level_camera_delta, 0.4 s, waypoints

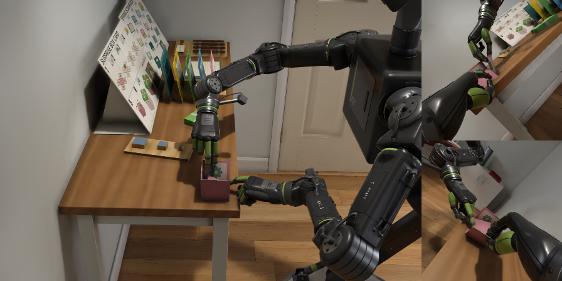R 13 764 1135, -2 96 -27, -1 -27 -96, 0, tips 15 41 124, 24 53 125, 6 53 124, -10 43 56, -22 42 51. L 103 848 1059, -49 84 21, 78 54 -32, 0, tips 33 -78 95, 28 -114 120, 5 -40 64, -10 -38 58, -22 -37 55. Base. Camera 1626, 1 52 85, 100 -2 0

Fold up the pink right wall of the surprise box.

R501503500500500500500t501514495i498492497m499494497r500499500l501500500 L500503499499500499500t500500500i499514504m500500500r500500500l501500500
